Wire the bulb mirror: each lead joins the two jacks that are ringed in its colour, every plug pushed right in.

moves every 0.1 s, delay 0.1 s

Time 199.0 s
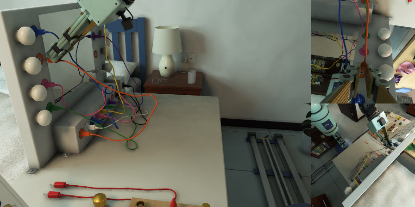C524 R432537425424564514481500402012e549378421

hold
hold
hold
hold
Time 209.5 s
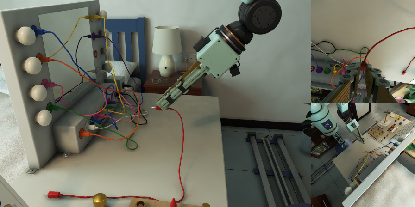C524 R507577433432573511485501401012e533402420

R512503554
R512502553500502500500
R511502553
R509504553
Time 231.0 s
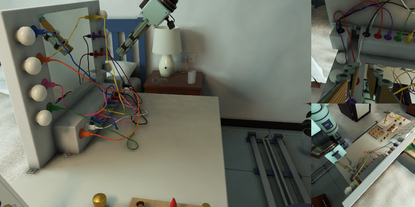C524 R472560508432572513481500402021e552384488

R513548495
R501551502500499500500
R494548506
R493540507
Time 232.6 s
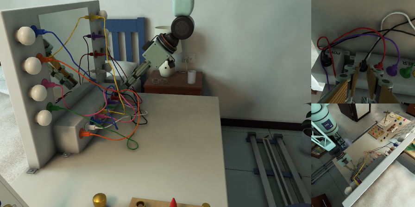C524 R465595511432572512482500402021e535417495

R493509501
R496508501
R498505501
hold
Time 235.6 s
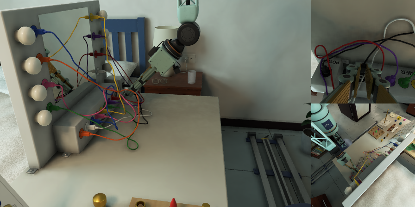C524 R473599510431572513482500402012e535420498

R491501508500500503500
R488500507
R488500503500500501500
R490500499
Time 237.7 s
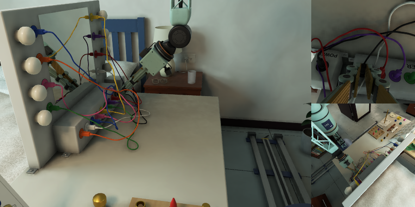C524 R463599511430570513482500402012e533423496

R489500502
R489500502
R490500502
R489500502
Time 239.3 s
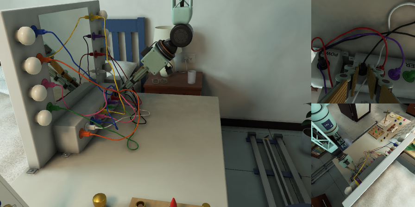C524 R466596511429569513482500402021e534420496

R525474496
R523470496
R520464496
R518457496
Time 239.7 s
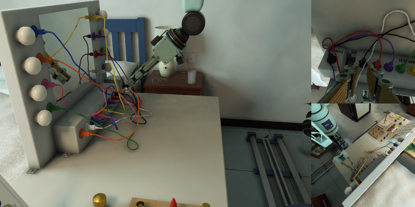C524 R477583509429569513482500402021e541407496

R517454496
R516454497500500500529
R514457498
R512463498
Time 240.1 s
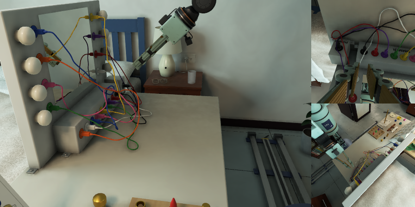C524 R484563508429569514482501402030e552387493

R508474498
R504484499
R502493500
hold
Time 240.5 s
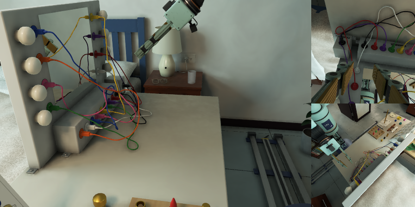C524 R487555507429569513482500402050e558379491

hold
hold
hold
hold
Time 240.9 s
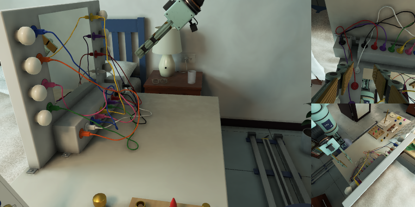C524 R487555507429569513482500402050e558379491

hold
hold
hold
hold
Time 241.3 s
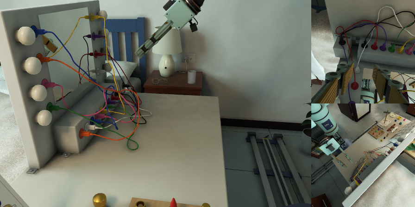C524 R487555507429569513482500402050e558379491

hold
hold
hold
hold
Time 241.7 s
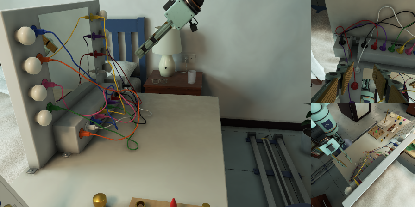C524 R487555507429569513482500402050e558379491

done
